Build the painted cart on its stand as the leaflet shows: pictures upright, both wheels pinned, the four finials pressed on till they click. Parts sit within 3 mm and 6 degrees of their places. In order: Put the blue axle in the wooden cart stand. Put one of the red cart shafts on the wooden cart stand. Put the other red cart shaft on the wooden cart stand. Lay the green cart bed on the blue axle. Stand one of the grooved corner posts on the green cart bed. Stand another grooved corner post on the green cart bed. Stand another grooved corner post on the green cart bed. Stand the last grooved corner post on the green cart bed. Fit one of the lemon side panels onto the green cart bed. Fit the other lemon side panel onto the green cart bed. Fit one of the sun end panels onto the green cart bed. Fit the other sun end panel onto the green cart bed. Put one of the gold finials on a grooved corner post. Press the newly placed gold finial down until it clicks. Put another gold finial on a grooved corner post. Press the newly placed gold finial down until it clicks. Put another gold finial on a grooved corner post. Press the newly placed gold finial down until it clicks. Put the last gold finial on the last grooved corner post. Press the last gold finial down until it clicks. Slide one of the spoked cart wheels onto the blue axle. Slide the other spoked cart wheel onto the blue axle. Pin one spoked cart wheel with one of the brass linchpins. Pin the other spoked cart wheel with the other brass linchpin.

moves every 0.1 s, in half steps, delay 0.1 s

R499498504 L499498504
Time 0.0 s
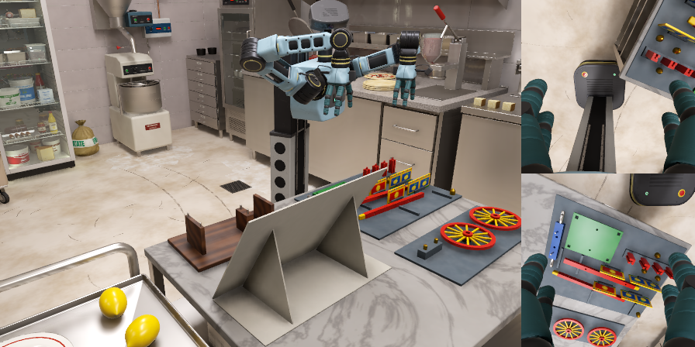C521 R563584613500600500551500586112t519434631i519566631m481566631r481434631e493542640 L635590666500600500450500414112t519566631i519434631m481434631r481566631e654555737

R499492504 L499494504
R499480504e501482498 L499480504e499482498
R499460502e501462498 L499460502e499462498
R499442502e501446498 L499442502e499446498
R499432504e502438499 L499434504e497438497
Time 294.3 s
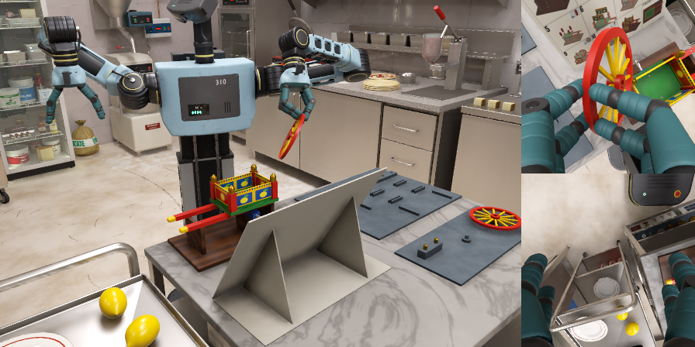C521 R372568543500600500596500527112t519434631i519566631m481566631r481434631e340528611 L515573549498588453400499501000t519491620i519475633m481478632r481494619e576548617

L329506558518564466500
L330522560519562464500
L334540561520562462500
L341560557520560462500e355446369
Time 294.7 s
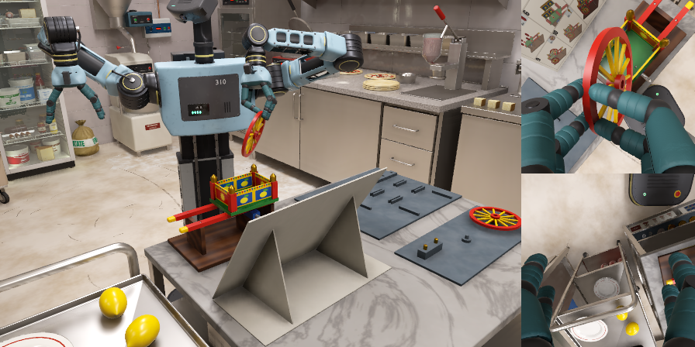C521 R372568543500600500596500527112t519434631i519566631m481566631r481434631e340528611 L489576558503592462407516534000t519491620i519475633m481478632r481494619e561535595

L354588549518560460500e342464380
L372612539519558458500e336486393
L398638526520556454500
L427654514522552454500
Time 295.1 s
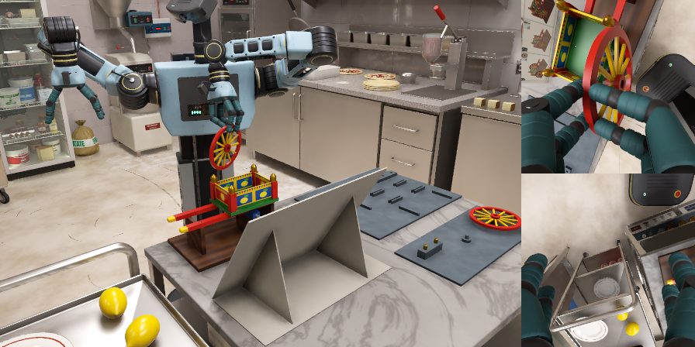C521 R372569543500600500596500527112t519434631i519566631m481566631r481434631e340528611 L468591564514594469427531561000t519491620i519475633m481478632r481494619e536531578

L456658500520548454500
L479652492519542456500
L495634488515534463500
L501612490512526472500
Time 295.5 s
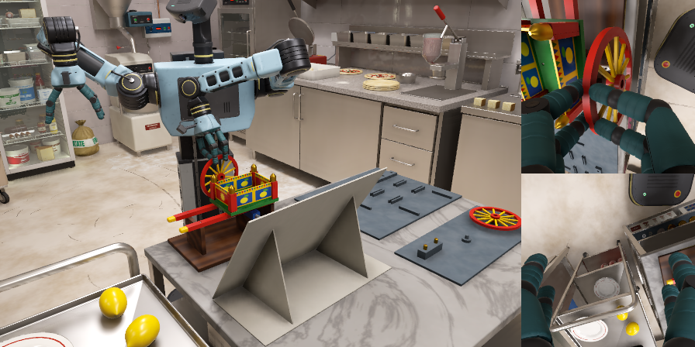C521 R372569543500600500596500527112t519434631i519566631m481566631r481434631e340528611 L463615562531591474452539579000t519491620i519475633m481478632r481494619e518539569

L502576494507516483500
L502542499
hold
hold
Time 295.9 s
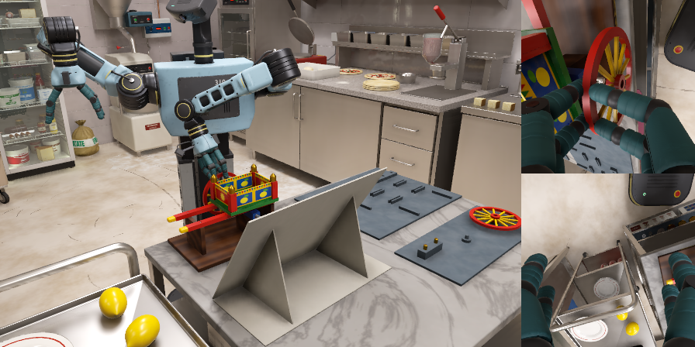C521 R372569543500600500596500527112t519434631i519566631m481566631r481434631e340528611 L464624561536590475460540583000t519491620i519475633m481478632r481494619e513544567

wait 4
L501500502
L503500503
hold
hold
hold
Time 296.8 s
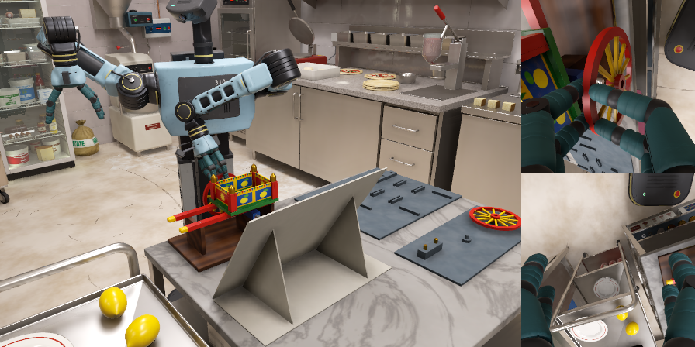C521 R372569543500600500596500527112t519434631i519566631m481566631r481434631e340528611 L464624561536590475461539583000t519491620i519475633m481478632r481494619e514544567

L502500499497502497500
L504502495495502494500
hold
L503500497497500495500
L502498501499500498500
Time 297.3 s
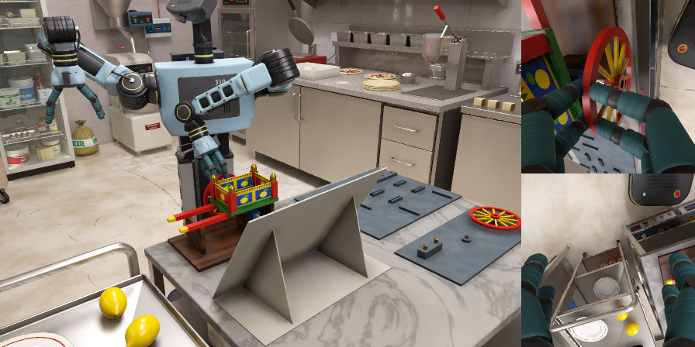C521 R372569543500600500596500527112t519434631i519566631m481566631r481434631e340528611 L464625560538588473462542583000t519491620i519475633m481478632r481494619e512544567

hold
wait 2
L504500501
L504500499
L507500496
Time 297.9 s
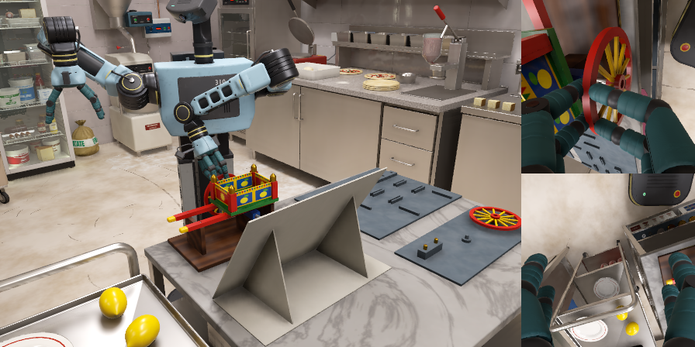C521 R372569543500600500596500527112t519434631i519566631m481566631r481434631e340528611 L464625560539588473463542583000t519491620i519475633m481478632r481494619e512544567

L509498492
L509498490
L510498488
L512500489
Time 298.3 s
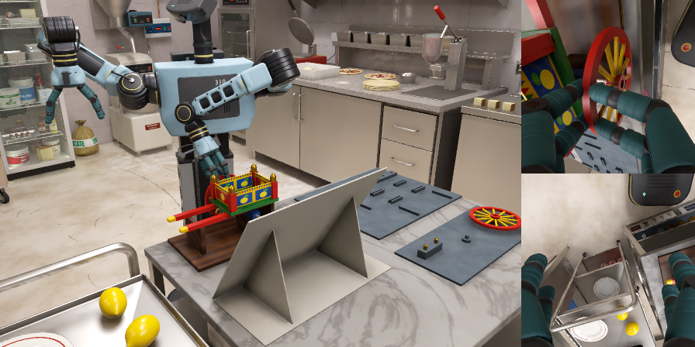C521 R372569543500600500596500527112t519434631i519566631m481566631r481434631e340528611 L466625559539588473462542583000t519491620i519475633m481478632r481494619e513543567

L511500491
L511500491
L509498490
L510498488
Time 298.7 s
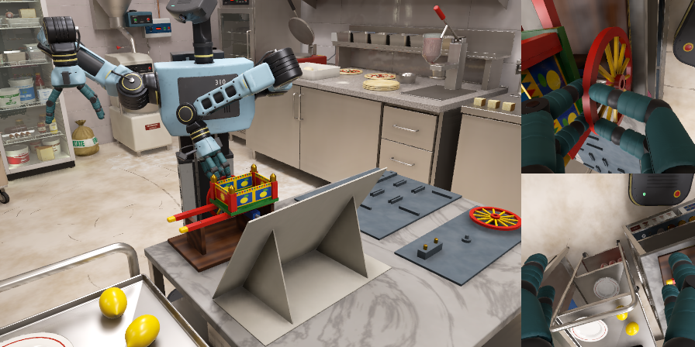C521 R372569543500600500596500527112t519434631i519566631m481566631r481434631e340528611 L467625557539588473463542583000t519491620i519475633m481478632r481494619e515543567

L510498488
L510498488
L509498490
L509500490
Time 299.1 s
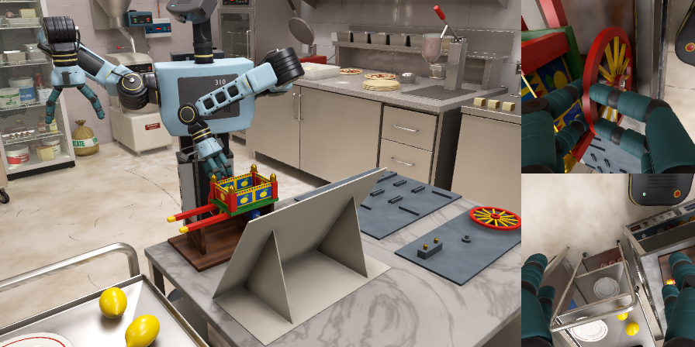C521 R372569543500600500596500527112t519434631i519566631m481566631r481434631e340528611 L468624554539588473463542583000t519491620i519475633m481478632r481494619e516543567

L512500489
L512500489
hold
L505498497
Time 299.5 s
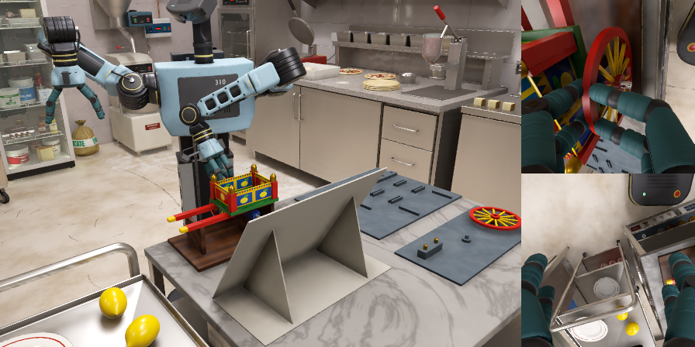C521 R372569543500600500596500527112t519434631i519566631m481566631r481434631e340528611 L470625552539588473462542583000t519491620i519475633m481478632r481494619e518543567

hold
hold
Lt500507505i500495498m500497498r500506505
Lt500523512i500494498m500494498r500513507
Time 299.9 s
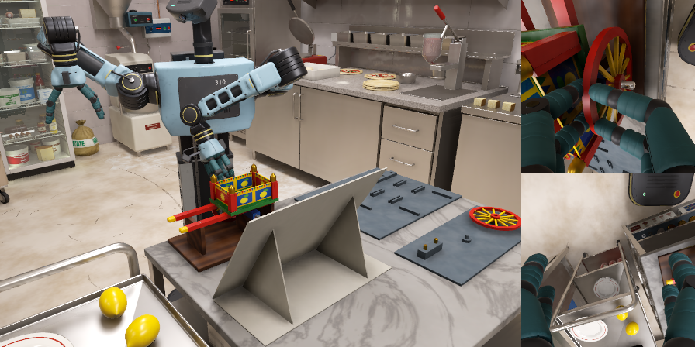C521 R372569543500600500596500527112t519434631i519566631m481566631r481434631e340528611 L470624552539588473462542583001t519492620i519474633m481478632r481495619e518543567

Lt500524512r500513507
Lt500526510i500498498m500496498r500513507
Lt500512503i500502499m500501500r500512505
Lt500501500r500507504
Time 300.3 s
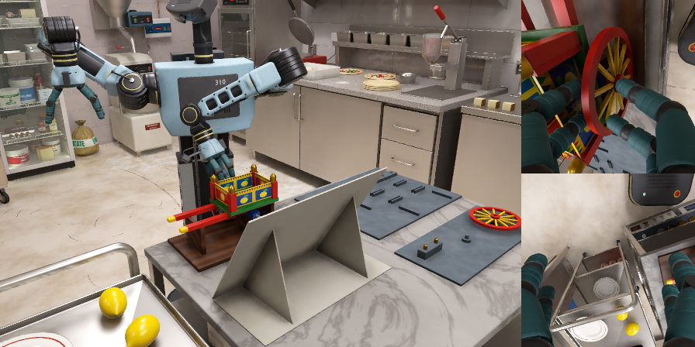C521 R372569543500600500596500527112t519434631i519566631m481566631r481434631e340528611 L470624552539588473463542583033t520520634i519470631m481473630r481509628e518543567

Lt499493498m500503501r500505503
Lt499492498i500502500
hold
Lr500500501
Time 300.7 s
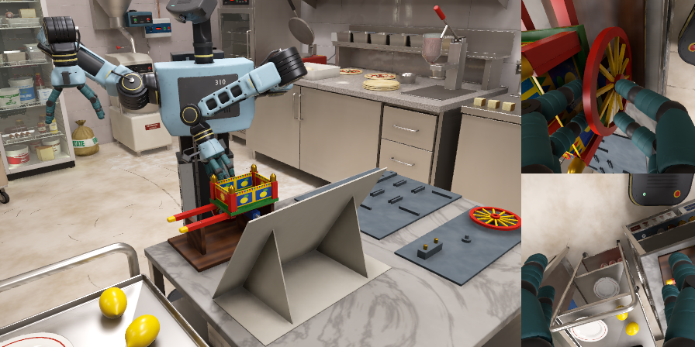C521 R372569543500600500596500527112t519434631i519566631m481566631r481434631e340528611 L470624552539588473463542583023t519512631i519473631m481476631r481514630e518543567

hold
Lt500499500
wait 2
L501470502495492503500
L506438502491482508500
L520404497483468514500
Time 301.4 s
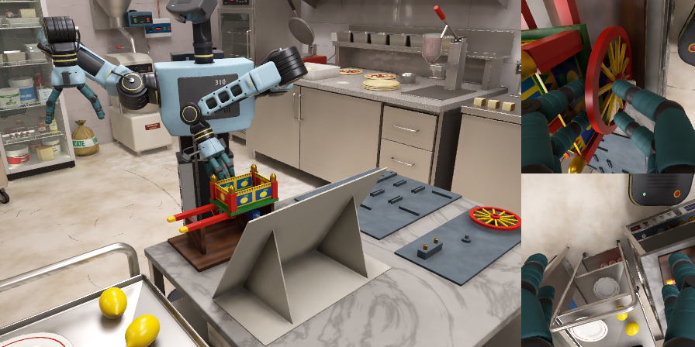C521 R372569543500600500596500527112t519434631i519566631m481566631r481434631e340528611 L470621552538588472459543581022t519511631i519473631m481476631r481514631e519541568

L538386490478456518500
L571388477473444521500
L600400465470436523500
L626426454470432524500
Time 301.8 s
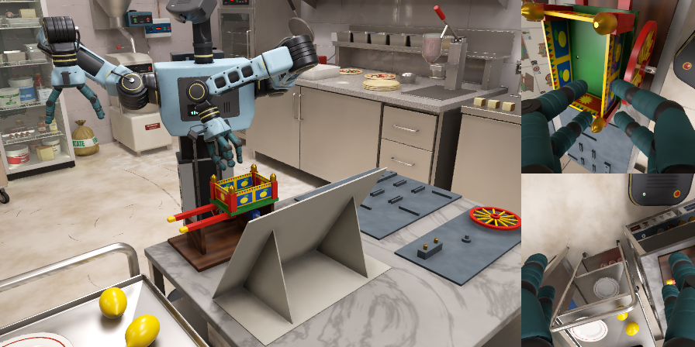C521 R372569543500600500596499527112t519434631i519566631m481566631r481434631e339528611 L478604549536589471436546561022t519511631i519473631m481476631r481514631e531534574

L643452446468430524500e621486571
L655476450466428523500
L661494458466428523500
L663510469466428523500
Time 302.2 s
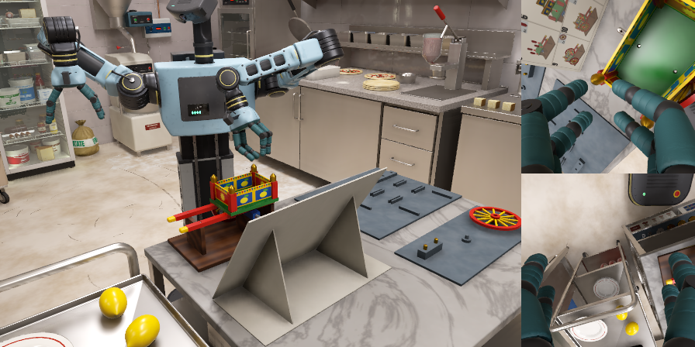C521 R372569543501600500596499527112t519434631i519566631m481566631r481434631e339528611 L501599540535588469413543524022t519511631i519473631m481476631r481514631e551533585

L664522480464428523500
L664534490464426523500
L663542500464426523500
L660550510464426523500e579560607
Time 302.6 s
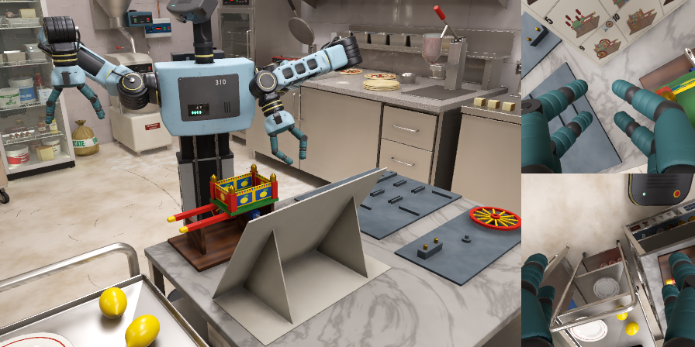C521 R372569543501600500596499527112t519434631i519566631m481566631r481434631e339528611 L526603537536587467407532482022t519511631i519473631m481476631r481514631e567541600

L659554518462426522500e567562612
L656558523461426520500
L655558527461426520500
L654558529459426519500
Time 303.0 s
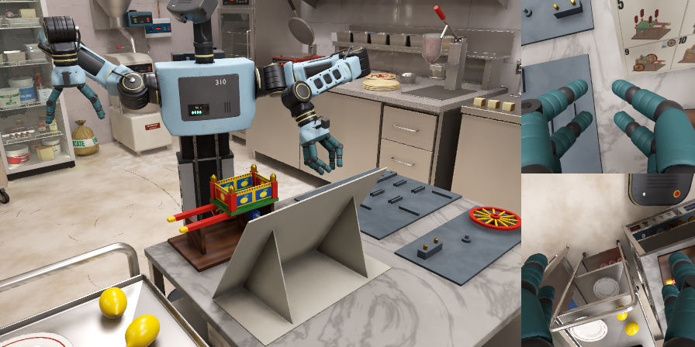C521 R372568543500600500596500527112t519434631i519566631m481566631r481434631e339528611 L550611539539585464419513442022t519511631i519473631m481476631r481514631e576551617

L656556530458428521500
L656552530456428520500
L658548530457430519500
L660542531455430518500
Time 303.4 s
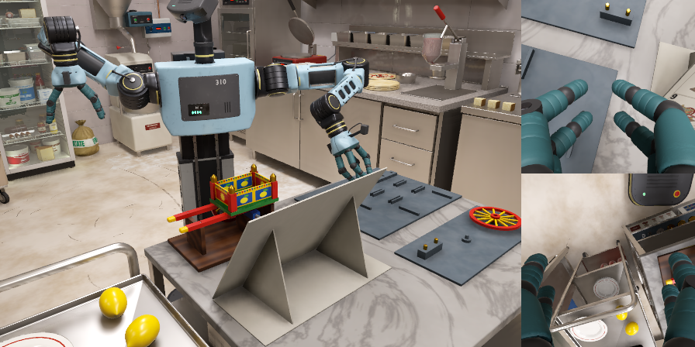C521 R372568543500600500596500527112t519434631i519566631m481566631r481434631e339528611 L574619543543582461447488416022t519511631i519473631m481476631r481514631e579560633

L660538529455430518500
L662534529453430517500
L663530527451432517500
L663524527449434516500
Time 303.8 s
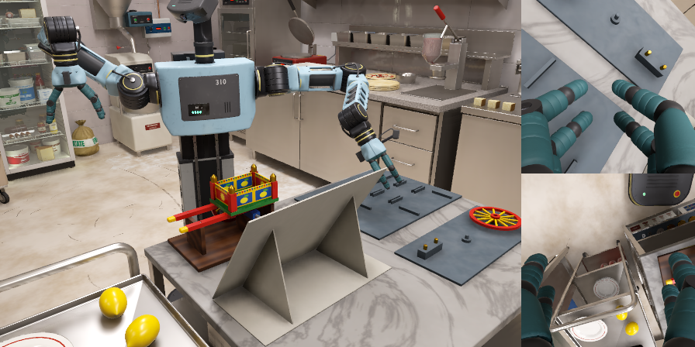C521 R372568543500600500596500527112t519434631i519566631m481566631r481434631e339528611 L599625546550577460483463409022t519511631i519473631m481476631r481514631e579565643

L663520525447436516500
L663520525445438515500
L664522524445440515500
L663528521444440515500
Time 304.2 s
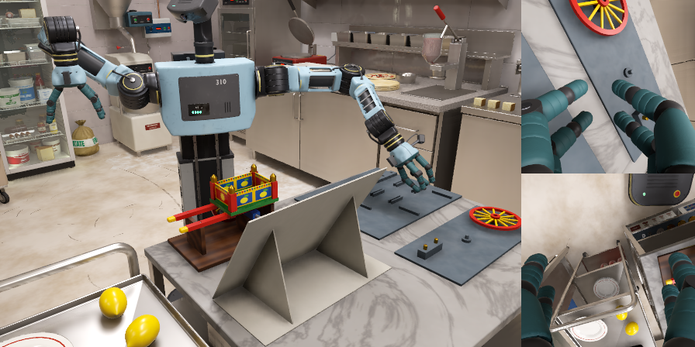C521 R372568543500600500596500527112t519434631i519566631m481566631r481434631e339528611 L624628549557570457516439423022t519511631i519473631m481476631r481514631e578566644

L658534517444444515500
L645546510444448513500
L629556503449454510500
L602564495458464508500
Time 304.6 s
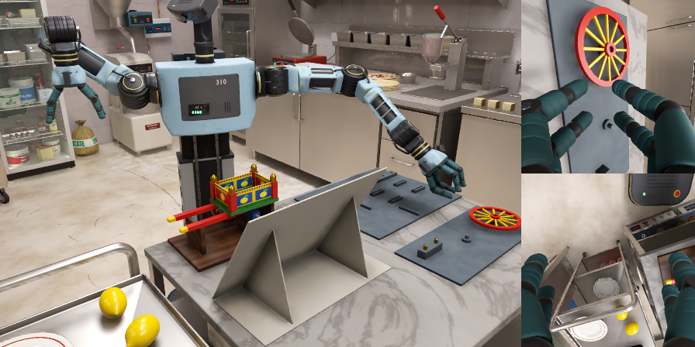C521 R372568543500600500596500527112t519434631i519566631m481566631r481434631e339528611 L648635551564562455541423452022t519511631i519473631m481476631r481514631e579566636

L572566490467474505500
L540552491480484504500
hold
hold
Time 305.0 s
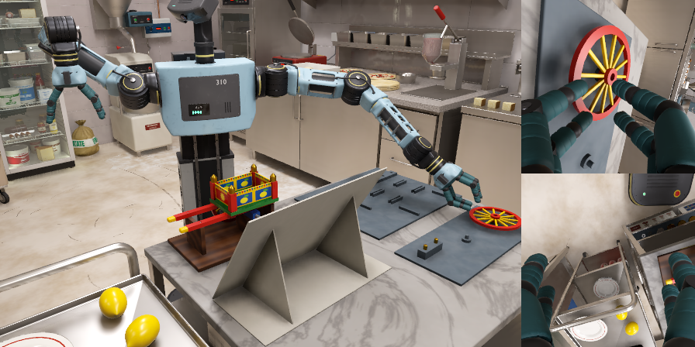C521 R372568543500600500596500527112t519434631i519566631m481566631r481434631e339528611 L657643549568558454548418468022t519511631i519473631m481476631r481514631e579571625

hold
hold
hold
hold
hold
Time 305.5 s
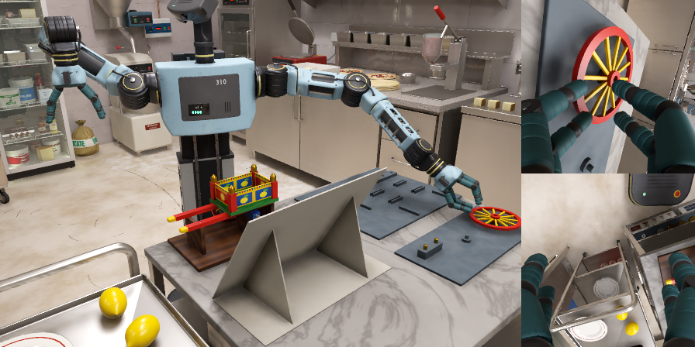C521 R372568543500600500596500527112t519434631i519566631m481566631r481434631e339528611 L658644549568558454548418468022t519511631i519473631m481476631r481514631e579571624

hold
L496498501
hold
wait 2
Lt500492497i500491500m500490500r500492499
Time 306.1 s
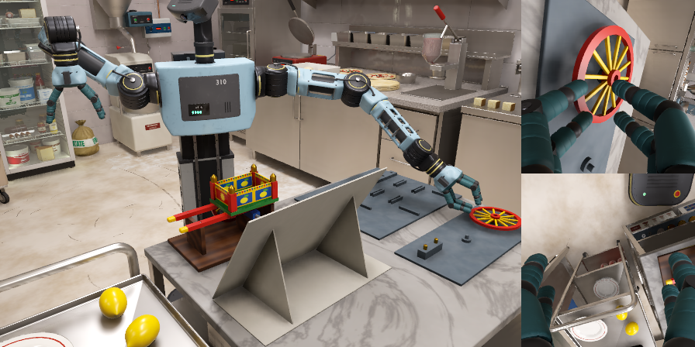C521 R372568543500600500596500527112t519434631i519566631m481566631r481434631e339528611 L657644549568558455548418468022t519511631i519473631m481476631r481514631e579571624

Lt500479489i500490500m500488500r500486494
Lm500488500r500486494
Lr500488494
Lr500491494
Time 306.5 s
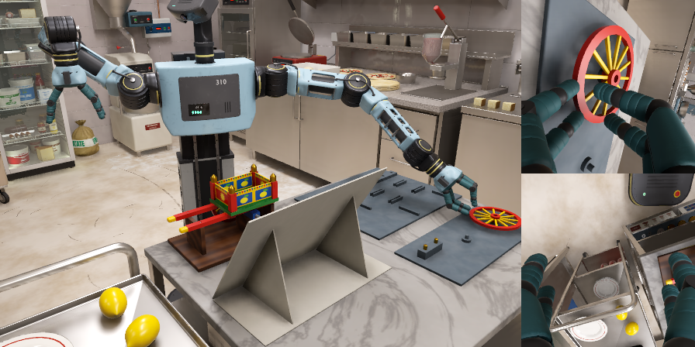C521 R372568543500600500596500527112t519434631i519566631m481566631r481434631e339528611 L657644549568558454548418468011t519491621i519464631m481464631r481501626e579571624

Lr500493495
Lr500495495
Lr500497496
Lr500498497
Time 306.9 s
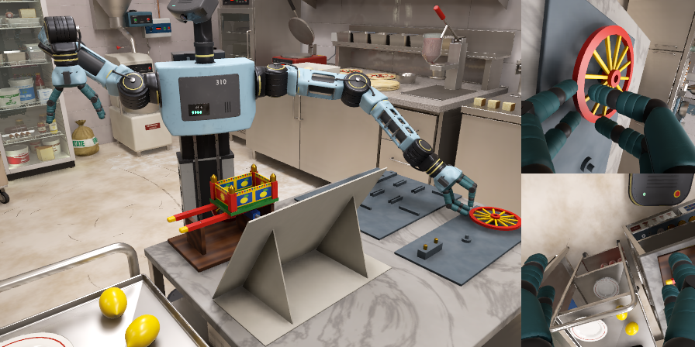C521 R372568543500600500596500527112t519434631i519566631m481566631r481434631e339528611 L657644549568558454548418468011t519490620i519463631m481463631r481493620e579571624

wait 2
L499508504
L498518506500498500500
L500520506
L501514504
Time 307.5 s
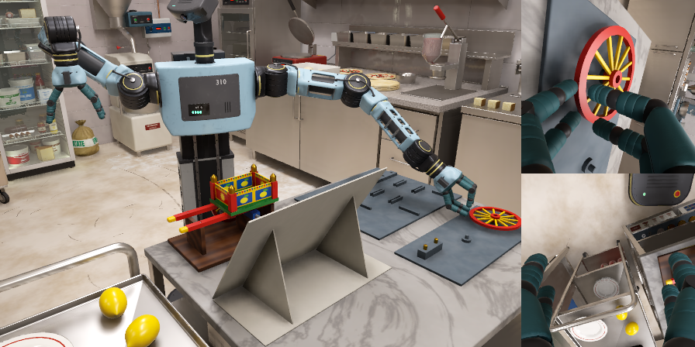C521 R372568543500600500596500527112t519434631i519566631m481566631r481434631e339528611 L657645549568558455548418469011t519490620i519463631m481463631r481493619e578573624

L504506501
L505500497
L507498496
L511498493
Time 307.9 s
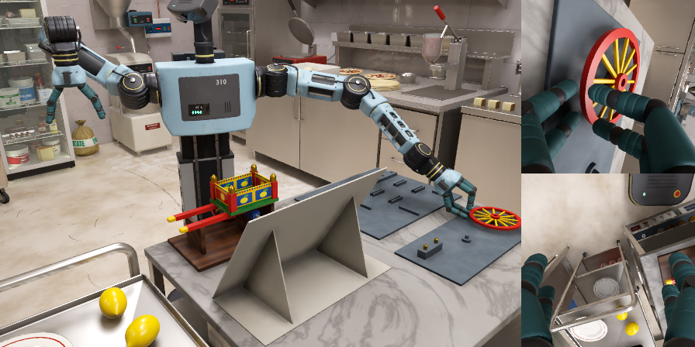C521 R372568543500600500596500527112t519434631i519566631m481566631r481434631e339528611 L658647549568558455548418469011t519490620i519463631m481463631r481493619e578573622

L512498493
L512496493
Li500500501
hold
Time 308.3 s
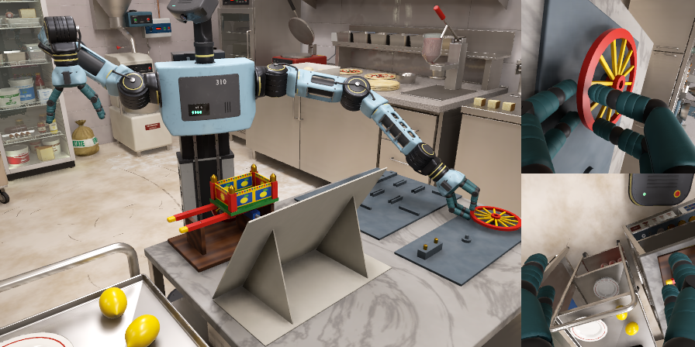C521 R372568543500600500596500527112t519434631i519566631m481566631r481434631e339528611 L660647548568558455549418469011t519490620i519463631m481463631r481493619e577574619

hold
L500498500
hold
hold
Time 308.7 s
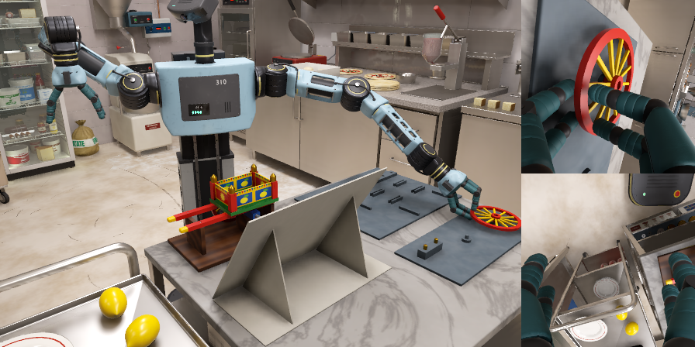C521 R372568543500600500596500527112t519434631i519566631m481566631r481434631e339528611 L660647548568558455548418469011t519490620i519463632m481463631r481493619e577574619

hold
Li500508499m500508500
Li500511500m500510501
Li500511500m500510501
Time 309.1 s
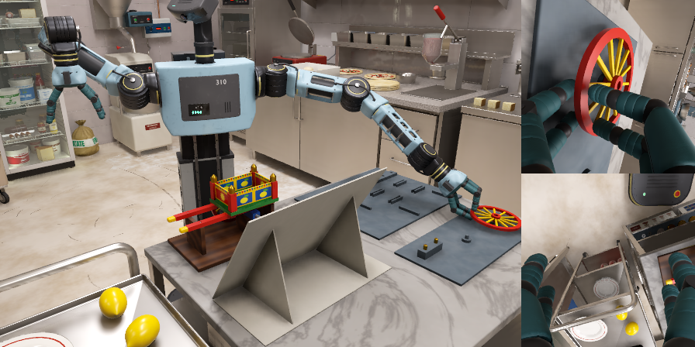C521 R372568543500600500596500527112t519434631i519566631m481566631r481434631e339528611 L661647548568558455548418469006t519490620i519468631m481467631r481493619e577574619

Li500509500m500510500
Li500509500m500510500
Li500509500m500511499
Li500509500m500511499
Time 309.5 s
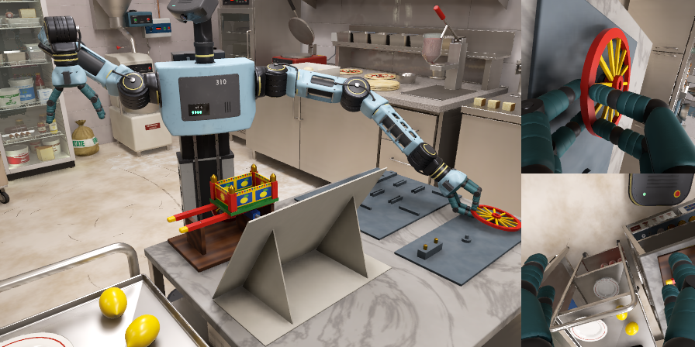C521 R372568543500600500596500527112t519434631i519566631m481566631r481434631e339528611 L660647548568558455548418469002t519491621i519473632m481476632r481493619e577574619

Li500510500m500511499
Lt500498499r500498499
Lt500496499i500509499m500509498r500496498
hold
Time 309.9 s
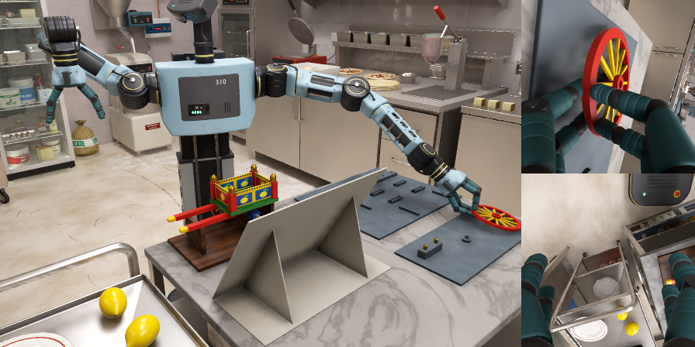C521 R372568543500600500596500527112t519434631i519566631m481566631r481434631e339528611 L660646548568558455549418469001t519492622i519475634m481478633r481494620e577574619

hold
hold
L498468501
L493438502502500501500
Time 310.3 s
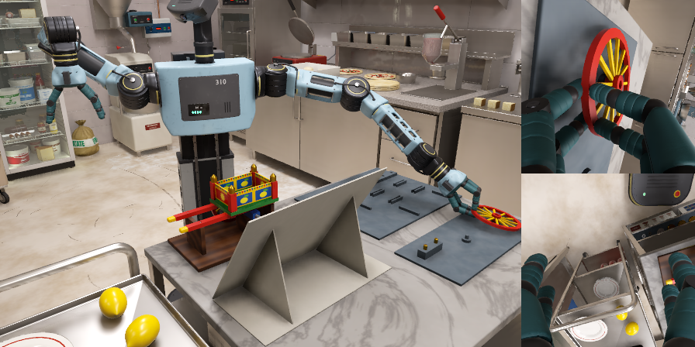C521 R372568543500600500596500527112t519434631i519566631m481566631r481434631e339528611 L660646548568558455548418469001t519491622i519474634m481477633r481494620e577574619

L465412504507502504500
L431404509512504510500
L390410511518506516500
L359422512523508521500
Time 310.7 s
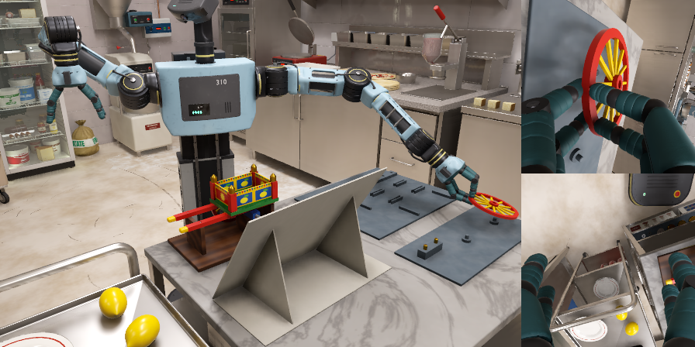C521 R372568543500600500596500527112t519434631i519566631m481566631r481434631e339528611 L653633549566562458551422464001t519491622i519474634m481478633r481494620e580566631

L340436511528510525500
L333444509529512527500
L331450508531514530500
L329452506533514531500
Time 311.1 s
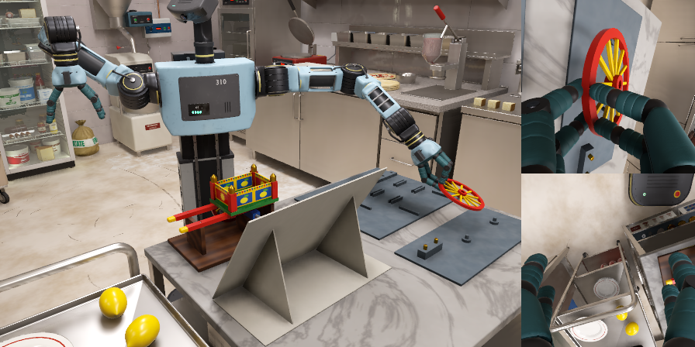C521 R372568543500600500596500527112t519434631i519566631m481566631r481434631e339528611 L628624550555576465558435451001t519491622i519474634m481478633r481494620e579565642

L329456501532514532500
L328456495534514533500
L329460487533516535500
L331460479533516535500
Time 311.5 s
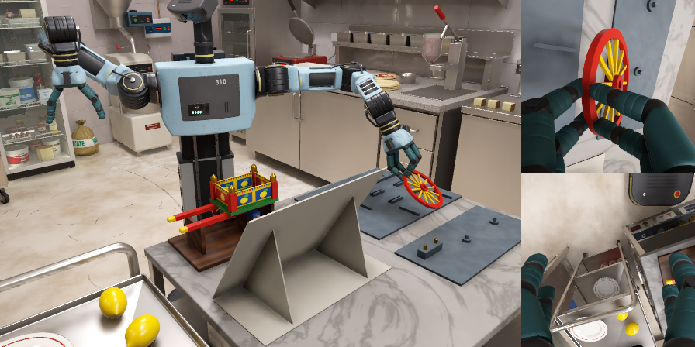C521 R372568543500600500596500527112t519434631i519566631m481566631r481434631e339528611 L602617550539589475564455438001t519491622i519474634m481478633r481494620e579563640

L331462471533516537500
L334464463533516537500e496462401
L335468453532516539500e488458386
L335472443530516538500
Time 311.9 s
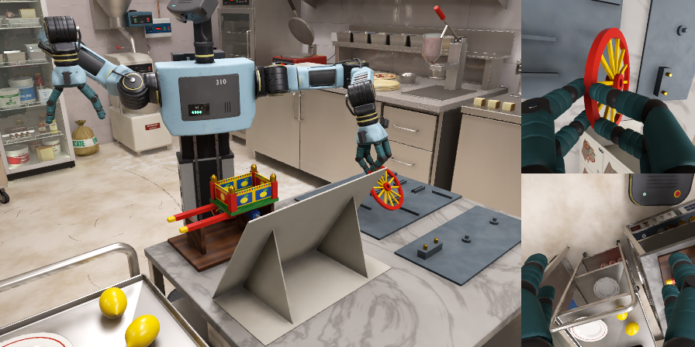C521 R372568543500600500596500527112t519434631i519566631m481566631r481434631e339528611 L576612545520597489564478426000t519491622i519474634m481478633r481494620e579558626

L338476435528516540500
L340480428528516540500
L344484420526516539500
L346488415524516538500e430488363
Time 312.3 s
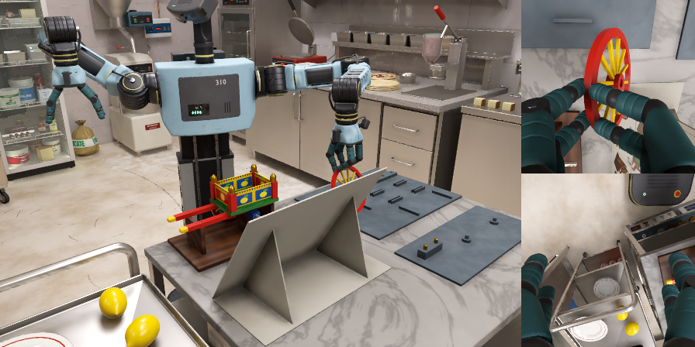C521 R372568543500600500596500527112t519434631i519566631m481566631r481434631e339528611 L551609534500600503559503420000t519491622i519474634m481478633r481494620e573554606

L348494409522516540500e415490364
L351500406520514539500e402504367
L353510406518514537500
L356522409517512534500
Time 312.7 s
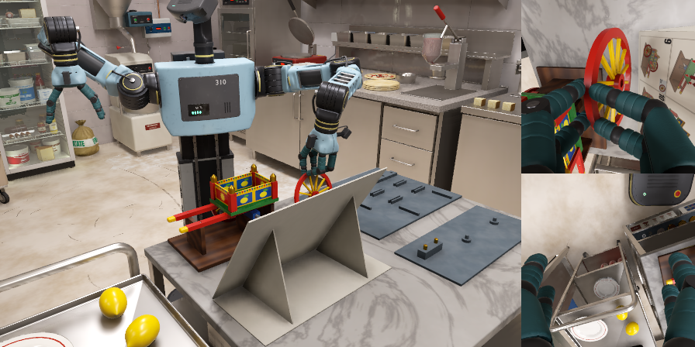C521 R372568543500600500596500527112t519434631i519566631m481566631r481434631e339528611 L528609520481597516550524417000t519491622i519474634m481478633r481494620e559553585

L366544423514510531500
L384566443510508528500
L413582468508506523500
L443584489506504516500
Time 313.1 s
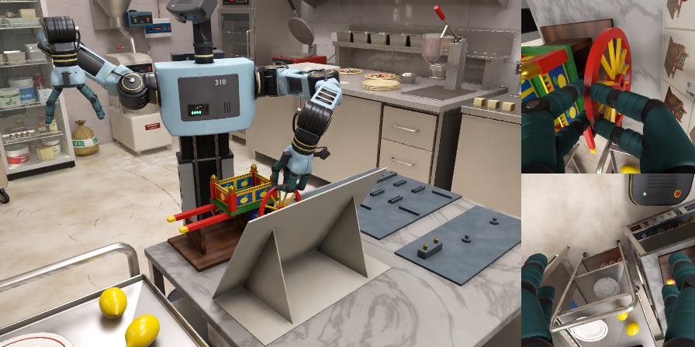C521 R372569543500600500596500527112t519434631i519566631m481566631r481434631e339528611 L509617510468591525541538417000t519491622i519474634m481478633r481494620e542561571

L470564502501502511500
hold
hold
hold
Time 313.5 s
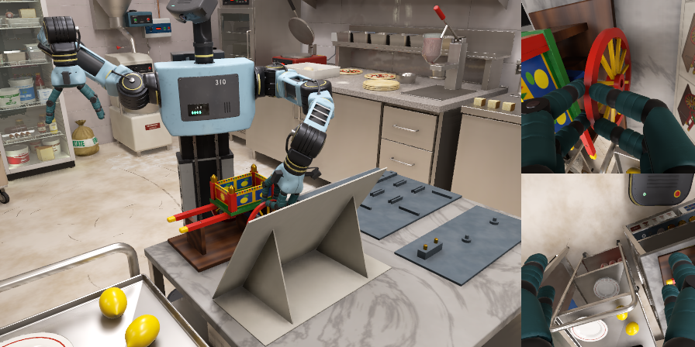C521 R372568543500600500596500527112t519434631i519566631m481566631r481434631e339528611 L505625510464589527538540417000t519491622i519474634m481478633r481494620e539566570

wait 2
L501500502
hold
L500496506
L497492510
L497490512500502500500
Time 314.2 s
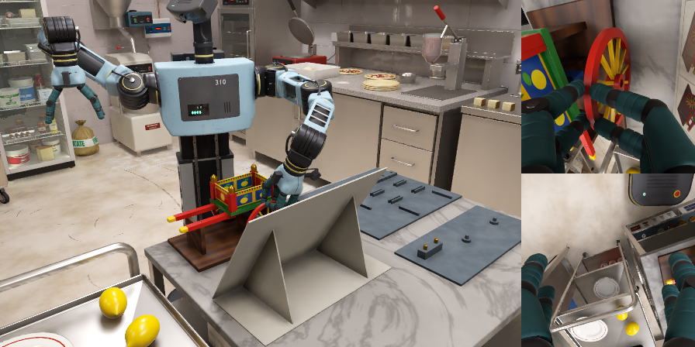C521 R372569543500600500596500527112t519434631i519566631m481566631r481434631e339528611 L505625510464589526538540417000t519491622i519474634m481478633r481494620e540566570

L499492510
hold
hold
hold
